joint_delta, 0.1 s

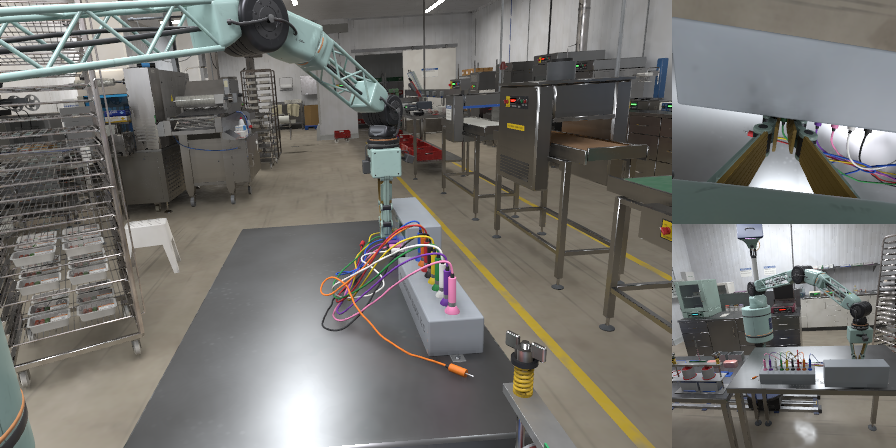R joints 44 77 43 0 59 46, 805 -741 70, 0 0 -100, -100 0 0, 12. Torso joints 341. Base. Camera -519 -578 473, 96 -1 -27, -3 -100 -6

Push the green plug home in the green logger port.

R500500500500500500515 B500500500
